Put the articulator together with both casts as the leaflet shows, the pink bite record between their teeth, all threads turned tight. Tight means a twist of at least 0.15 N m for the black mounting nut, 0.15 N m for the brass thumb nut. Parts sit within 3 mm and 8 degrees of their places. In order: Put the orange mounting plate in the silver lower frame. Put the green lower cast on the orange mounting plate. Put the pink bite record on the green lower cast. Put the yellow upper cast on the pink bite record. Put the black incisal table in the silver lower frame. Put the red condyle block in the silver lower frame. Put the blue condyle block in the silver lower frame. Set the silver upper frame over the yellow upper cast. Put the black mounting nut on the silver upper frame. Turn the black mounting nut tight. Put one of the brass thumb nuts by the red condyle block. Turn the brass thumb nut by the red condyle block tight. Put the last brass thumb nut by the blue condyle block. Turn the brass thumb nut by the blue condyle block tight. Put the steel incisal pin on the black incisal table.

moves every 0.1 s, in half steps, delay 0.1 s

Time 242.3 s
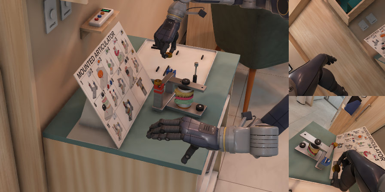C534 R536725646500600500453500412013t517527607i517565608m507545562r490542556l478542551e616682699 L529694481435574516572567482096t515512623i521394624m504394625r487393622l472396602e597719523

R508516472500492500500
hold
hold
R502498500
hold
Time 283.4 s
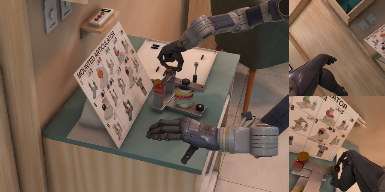C534 R537734642499600500433499574012t518528607i517565608m506545563r490542556l478542551e602701680 L529694481435574516572567482096t515512623i521394624m504394625r487393622l472396602e597719523

hold
hold
hold
R502500502500498500500t499503499i501495498
R502500502500494500500t500501500i500499500
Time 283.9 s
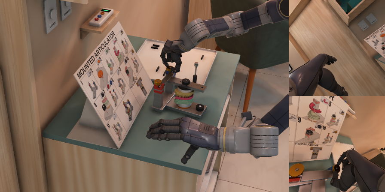C534 R537734642500600500443500582012t518528607i517565608m506545563r490542556l478542551e601702679 L529694481435574516572567482096t515512623i521394624m504394625r487393622l472396602e597719523

R502500502500490500500t500499500i500501500
R502500500500482500500t500497500i500503500
R500502500500448500500t499496500i500504500e536484540
R500500502500412500500t498494501i499506500m500499502r500499502l500499501
R502498502500396500500t499497500m500499506r500499504l500499504e580468567
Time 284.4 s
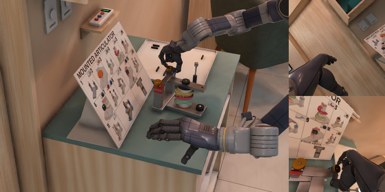C534 R537734642500600501421500562018t518524607i517569608m506545563r490542556l478542551e609699687 L529694481435574517572567482096t515512623i521394624m504394625r487393622l472396602e597719523

R502498500500394500500i499502499m500498507l500499503
R502498498498398500500i500500499m500499507r500499507l501499505e561452550
R500498498498402500500m500500505r500499505
R500498500498408500500m500501504r500499504l500500503
R500496500498416502500r500500502l500500502
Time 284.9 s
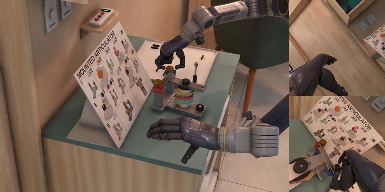C534 R537734642501600502404502472021t517522607i517572608m506543572r490540564l479540557e622686699 L529694481435574516572567482096t515512623i521394624m504394625r487393622l472396602e597719522

R500496500498418502500l500500502e487464509
R498496498498416502500
R498496498498416500500
R500498498498410500500r500500501
R500498498498400500500l500499501e426498469
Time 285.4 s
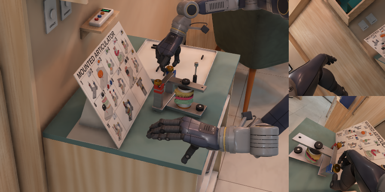C534 R537734642500600501452501413021t517522607i517572607m506544574r490540565l478540559e614683698 L529694481435574516572567482096t515512623i521394624m504394625r487393622l472396602e597719523

R502498496498394500500
R502498496500394500500e405476452
R502498496502394500500e405462446
R502498498502394500500e404458436
R502498500500394500500
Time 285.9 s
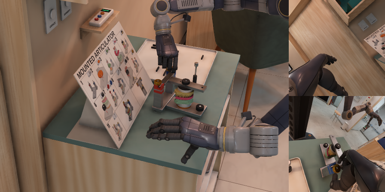C534 R537734641500600500546500411021t517522607i517572607m506544574r490540566l478539560e590676685 L529694481435574516572567482096t515512623i521394624m504394625r487393622l472396602e597719523

R504498500502394500500e428470429
R504498500502420500500
R502498500502464500500
hold
hold
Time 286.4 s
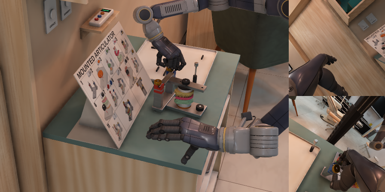C534 R537734641500600500591500458021t517522607i517572607m506544574r490540566l478539560e580672675 L529694481435574516572567482096t515512623i521394624m504394625r487393622l472396602e597719523

hold
hold
Rt500505500i500495500
hold
R502500500500502500500
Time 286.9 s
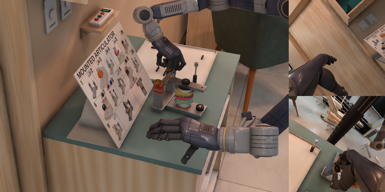C534 R537734641500600501591500458016t517525607i517568608m506544574r490540566l478539560e580672675 L529694481435574516572567482096t515512623i521394624m504394625r487393622l472396602e597719523

Ri500495500
R502498500500502500500
R502498500500502500500t500499500i500499500
R502500500500502500500t500505498i501494497m500500499r500500498l501501499
R502500500500502500500t501513494i503487493m500500497r500500497l501500497
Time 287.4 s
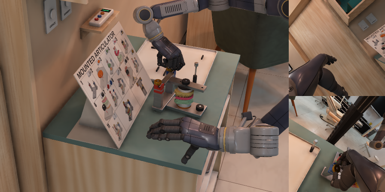C534 R537734641500600501590500456013t517527607i517566608m507544574r490540566l478539560e581672675 L529694481435574516572567482096t515512623i521394624m504394625r487393622l472396602e597719523

R502500500500502500500t502518492i504482490
R502498500500502500500m500500497r500500497l501500497
R504498502500502500500t502519491i501480490m500500497r500500497l501500497
R504500504500508500500t503520490m500500497
R504500504500544500500t504520490i497481489m500500497r499500497l500500498
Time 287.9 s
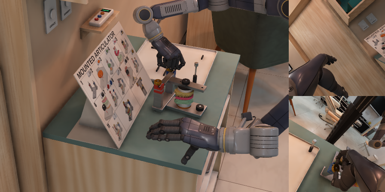C534 R537734640500600500588500453011t515528607i524564608m507544569r491540561l480539555e581672676 L529694481435574517572567482096t515512623i521394624m504394625r487393622l472396602e597719522

R502502504500582502500m500500497r499500497l500500498e547518551
R502502504500598502500
R502502502500602500500m500500497r500501498l500501498e576524563
R502502502500604500500
R502502502500604500500e589522554
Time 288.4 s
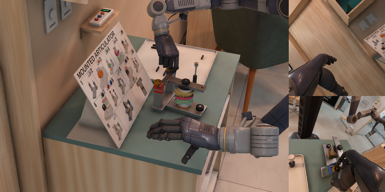C534 R537734641500600501521501402012t518528607i517565608m507544565r490540558l479540552e599678691 L529694481435574517572567482096t515512623i521394624m504394625r487393622l472396602e597719523

R502502502498604502500m500501498r500501499l500501499
R502500502498602502500e582506539
R502500502498594502500
R502500502500586502500r500501499l500501499
R504500502500582500500
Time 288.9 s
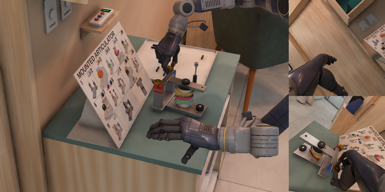C534 R537734641500600501437501423012t518528607i517565608m507545563r490541557l478541551e618679701 L529694481435574517572567482096t515512623i521394624m504394625r487393622l472396602e597719522

R504502500500578500500e528516504
R504502500500578500500r499501499e523574481
R504502500500586502500e515618455
R504500500500594502500e495608446
R504500500500584502500
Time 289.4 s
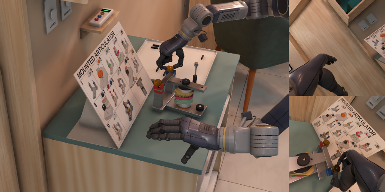C534 R537734642500600500400500490012t517528607i517565609m507545563r490543556l478542551e623696694 L529694481435574516572567482096t515512623i521394624m504394625r487393622l472396602e597719522

R502500500500566500500
R502500502500540500500
R504500502502516500500
hold
hold
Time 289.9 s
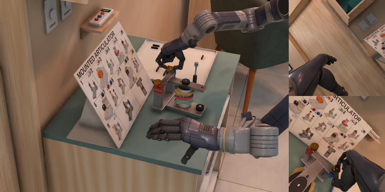C534 R537734641500600500403499522012t515528607i517565609m507545563r490543556l478542551e618701689 L529694481435574516572567482096t515512623i521394624m504394625r487393622l472396602e597719522

R504500502500518500500
R504500502500532500500
R504500502500524500500
hold
hold
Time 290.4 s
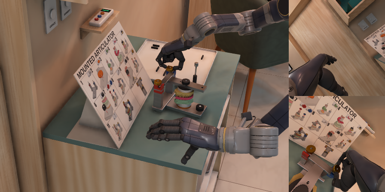C534 R537734641499600500407499537012t514528607i517565609m507545563r490543556l478542551e615703687 L529694481435574517572567482096t515512623i521394624m504394625r487393622l472396602e597719522

R504500504500520500500e483498491
R504500504500534498500
R504500502500526498500t507520489
hold
hold
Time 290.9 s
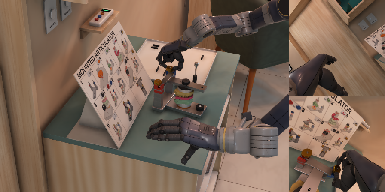C534 R537734641500600500414500551012t513528607i517565609m507545563r490543556l478542551e611704684 L529694481435574517572567482096t515512623i521394624m504394625r487393622l472396602e597719523

R506500504502518500500
R506500504502534500500
R506500502500526500500
hold
hold
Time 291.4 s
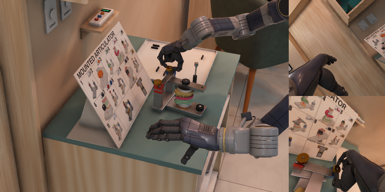C534 R537734641499600500423499563012t514528607i517565609m507545563r490543556l478542551e608705681 L529694481435574517572567482096t515512623i521394624m504394625r487393622l472396602e597719523

R506500502500504498500t507516493i503485492
Rt503506498i501494498
Rt500499500i500501500
R504498502t499498500i499502500
R504482502500500500500t499496500i499504500
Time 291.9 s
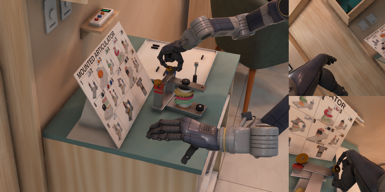C534 R537734642500600500424500565014t514527607i518566609m507545563r490543556l478542551e608705681 L529694481435574517572567482096t515512623i521394624m504394625r487393622l472396602e597719523

R502466500t499495500i499505500
R502460498t500489501i499512499m500499505r500500503l500498504e480480505
R502462498t501489503i498513502m500498507r500499503l500499503
R502476498i498509503m500498508r500498507l501498506
Rm500500506r500499503
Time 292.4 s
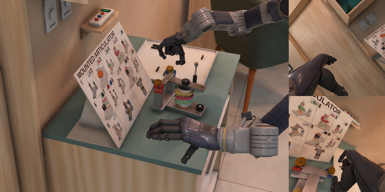C534 R537725642500600500424499565033t514514610i515580610m507543569r490541559l478540554e604701682 L529694481435574517572567482096t515512623i521394624m504394625r487393622l472396602e597719523

Rt501499501m500501504l500500503
Rr500500502l500500502
Rm500500502
Rt501498503i501503504m499500505
Rt503492510i502511511m499505523r500500501
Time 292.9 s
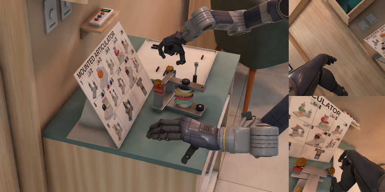C534 R537725642500600500424500564035t515512611i515582613m506543575r490541563l478539558e604701682 L529694481435574516572567482096t515512623i521394624m504394625r487393622l472396602e597719523

Rt502484513i504519513m498528544r500500502l501500501
Rt498479509i504518508m499552544
Rt499483503i506512502m500555528
Rt499492500i505505499m503535507r500500501l500500501
Rt500497499m502517500
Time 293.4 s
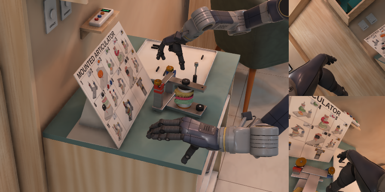C534 R537725642500600500424500564096t516489623i522605625m505599626r490541565l479539559e604701682 L529694481435574516572567482096t515512623i521394624m504394625r487393622l472396602e597719523

hold
R502496502500498500500t500504501i501498500m500495500
R506486504500482500500t500513501i501491500m500488500
R512476507500466500500t500516501m500488500
R523474517500450500500t500513500m500488500
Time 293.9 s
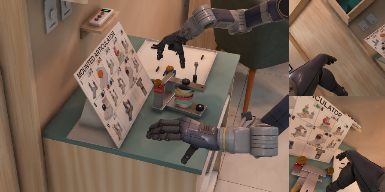C534 R538723642500600501416500554079t515500625i524593627m506594625r490541566l478539560e607700685 L529694481435574517572567482096t515512623i521394624m504394625r487393622l472396602e597719523

R534476526500440500500t500511500i500493499m500488500e579488549
R542484531500436500500t500513500i500490500m500488500e597490546
R544494531498434500500t500513500i500489500m500488500e604496534
R544500531498434500500t500511500i500489500m500488500e603498524
R544504533500434500500t500509500i500489500m500489500
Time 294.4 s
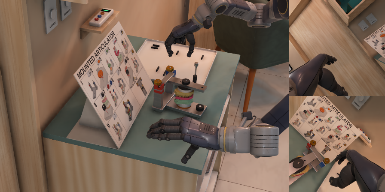C534 R549720650500600500400500497045t515518624i524580626m506576625r490541566l478539560e633699695 L529694481435574517572567482096t515512623i521394624m504394625r487393622l472396602e597719523

R542508531500434500500t500502500i500489500m500495500
R542514531500436500500t500502500i500494500m500497500
R540518531500436500500t500499500i500499500
R538522528500434500500t500509498i499496499m500495499r500500499l501500499
R536528526500434500500t500503500i500498500m500499500r500499500l501500500
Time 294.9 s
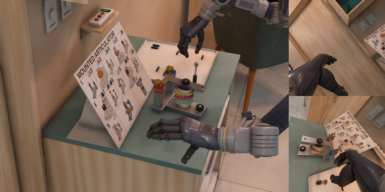C534 R559724658500600501420500440032t515523624i524571626m506569625r490541566l478539560e649698695 L529694481435574517572567482096t515512623i521394624m504394625r487393622l472396602e597719523

R533532522500436500500t500509499i500494499m500496499l500500499
R523532515500444498500t500498501i501501500m500502501r500500501l500499500
R512528507500458498500e482492507
R506516502500476500500
Ri500501500m500501500
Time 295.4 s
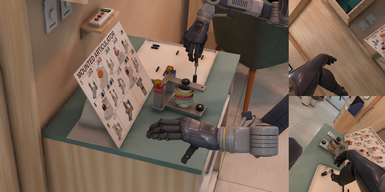C534 R564731662500600500453500412029t515525624i524569625m506569626r490540566l479538559e648697696 L529694481435574516572567482096t515512623i521394624m504394625r487393622l472396602e597719523

Rl500501500
hold
R502500500
R502510500
R502520498
R500524498
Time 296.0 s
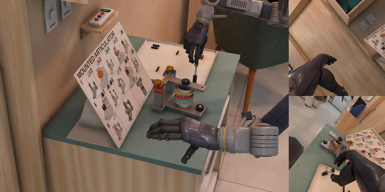C534 R564734662500600500453500412030t515524625i524569625m506569625r490540566l478539559e648698695 L529694481435574516572567482096t515512623i521394624m504394625r487393622l472396602e597719523

R500522500
R502512500
hold
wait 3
Rt500506500i500496500m500495500
hold
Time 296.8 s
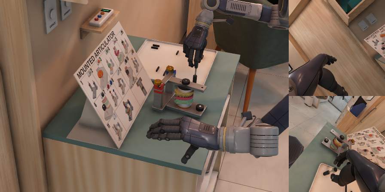C534 R564737662500600500453500412030t515524625i524569625m506569625r490540566l478539559e648700694 L529694481435574516572567482096t515512623i521394624m504394625r487393622l472396602e597719523

Ri500496500m500495500
Rt500505500i500495500m500495500
Rt500504500m500495500
Rt500505500i500495500m500495500
Rt500505500i500495500m500494500
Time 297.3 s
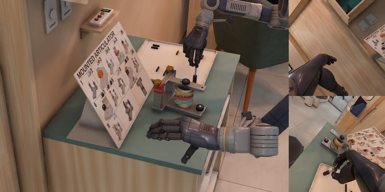C534 R564737662500600500453500412014t515533625i524562625m506561626r490540566l478539559e648700694 L529694481435574516572567482096t515512623i521394624m504394625r487393622l472396602e597719523

Rt500505500i500495500m500494500
Rt499500499i500495500m500500499
Rt500505498i499499499m500497498
Rt501513496i499497498m500494497r500500498l501500499
Rt502520494i498494498m499491497r500500497l501500497
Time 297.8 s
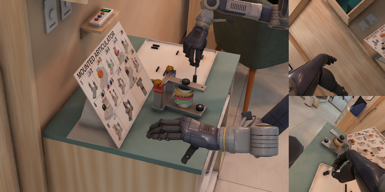C534 R564737662500600500453500412009t515534625i524558625m506558625r490540566l478539559e648700694 L529694481435574516572567482096t515512623i521394624m504394625r487393622l472396602e597719523

Rt501515495i499494498m499492497
Rr500500497
Rr500500497l501500498
Rl501501498
Rr500500497l500500498
R502488498t500513496l500500498
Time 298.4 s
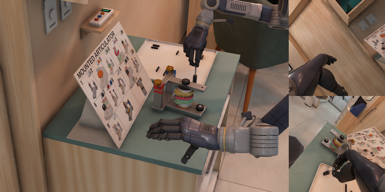C534 R564737662500600500453500412007t516536624i524558625m506558626r490540561l479540555e648700694 L529694481435574516572567482096t515512623i521394624m504394625r487393622l472396602e597719523

R502470498r500501497l500500498
R502454500
R502448500r500501497l500501498e489472517
R502438494500498500500e485466521
R501424486500494500500e475462522
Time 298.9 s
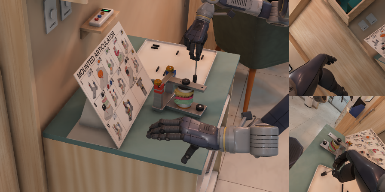C534 R564727662500600500453500412007t516536624i524557625m506558626r490541557l479540552e646694698 L529694481435574516572567482096t515512623i521394624m504394625r487393622l472396602e597719523

R502418468500488500500r500501499l500501499e463458522
R503418446500486500500
R505428426500484500500t500514495m500491496r500502499
R505444410500484500500m500492496
R504462400500484500500t500513496e432474502
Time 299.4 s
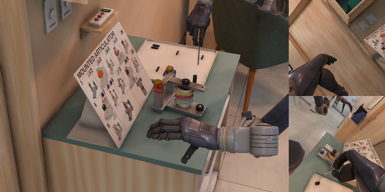C534 R564706649500600501464500407007t516536624i524557625m506558626r490543556l478542551e634684702 L529694481435574516572567482096t515512623i521394624m504394625r487393622l472396602e597719523

R504478396500486500500e430474498
R504490394500486500500t500515495i498494498m500491496e425484489
R506502394498484500500t500517494i498493498m500490496e421492479
R506516406498486500500t500513495i499495498m500492496e431500476
R504526430500490500500t500515495i499494498m500491496e449508477
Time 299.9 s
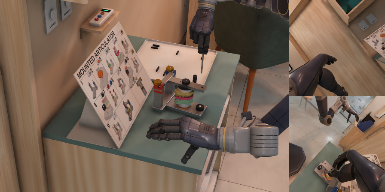C534 R565703620500600501478501402007t516536624i524558625m506558626r490543556l478542551e614680699 L529694481435574516572567482096t515512623i521394624m504394625r487393622l472396602e597719523

R505524458500494500500t500517494i499493497m500490495e471508484
R503512484498496502500t500519493i498492497m500489495
R502502498t500516495i498494498m499491496
Rt500513496i499495499m499492497
hold
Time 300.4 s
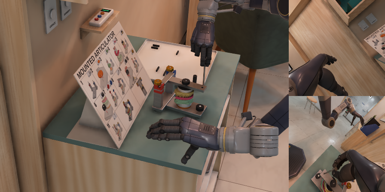C534 R565707613500600501483501402007t516536624i524557625m506558626r490543556l478542551e610681697 L529694481435574516572567482096t515512623i521394624m504394625r487393622l472396602e597719523

Rm500492496
Ri498495498m500491496
R502502500496500502500
R504504500492500506500
R504510500
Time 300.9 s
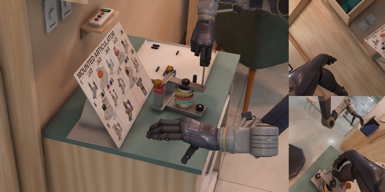C534 R565708613499600498483498402007t516536625i524558625m506558626r490543556l478542551e613684697 L529694481435574516572567482096t515512623i521394624m504394625r487393622l472396602e597719523

R504516500
R502520500
R502522500
R502532500
R502544500
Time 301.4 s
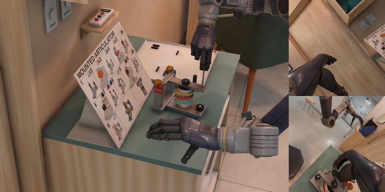C534 R565713613497600497483496402007t516536625i523558625m506558626r490543556l478542551e615688696 L529694481435574516572567482096t515512623i521394624m504394625r487393622l472396602e597719523

R502552500
R502556500e516522493
R502550500502500500500t499514495i499494498
R502540500
R502528500t499513496
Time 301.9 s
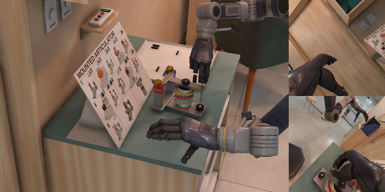C534 R565727613498600498483497402007t515536625i524558625m506558626r490543556l478542551e620694695 L529694481435574516572567482096t515512623i521394624m504394625r487393622l472396602e597719523

R502518500
R502510500i499495498
R502506500t499514495i499495498
Rt500516494i499494498m500491496
Rt500518493m500490495
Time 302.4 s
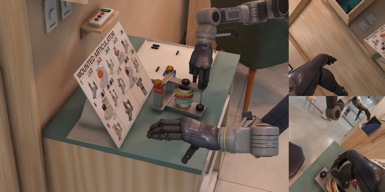C534 R565730613497600497483497402007t515536624i524557625m506558626r490543556l478542551e621696694 L529694481435574517572567482096t515512623i521394624m504394625r487393622l472396602e597719523

Rt500514495i499495498m500492496
Rt500505499i499498499m499497499
R502504500500502498500t500499500i500501500m499501500
Rt500498500i500502500m500502500
R502498500500500500500t500497500i500504500m500504500
R502478500t500496500i500505500m500504500
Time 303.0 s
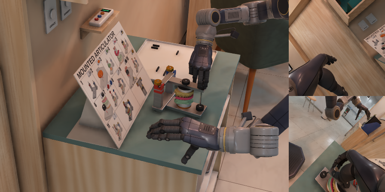C534 R565731613498600497482497402011t515533625i524559625m506560626r490543556l478542551e621696694 L529694481435574516572567482096t515512623i521394624m504394625r487393622l472396602e597719523

R506456500t500488500i500513500m500512500r500498504l500499504
R520442503t500482500i500519501m500518500l500499503
R536438508t500480500i500520501m500520500r500498507l501498506e505470516
R553442513r500500504l500499503e525472522
R567450518r500500504l500500503e541480519
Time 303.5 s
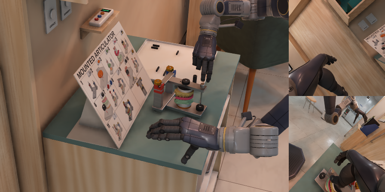C534 R571718614498600498482497402052t515514625i524581626m506581626r490541561l478540556e622690698 L529694481435574516572567482096t515512623i521394624m504394625r487393622l472396602e597719523

R573456518l500500502e549486517
R571458516r500500502
R559464514r500500502
R543474511l501500501
R524486505r500499501
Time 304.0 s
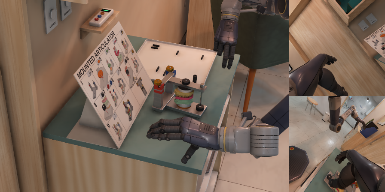C534 R588707618497600497482497402060t515509625i524584626m506584626r490541565l478540558e635687701 L529694481435574517572567482096t515512623i521394624m504394625r487393622l472396602e597719522

hold
R502500500
hold
hold
hold
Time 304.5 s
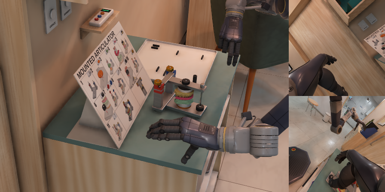C534 R590706619498600497482497402060t515509625i524584626m506584626r490540566l479540559e636687701 L529694481435574516572567482096t515512623i521394624m504394625r487393622l472396602e597719522

hold
hold
hold
hold
hold
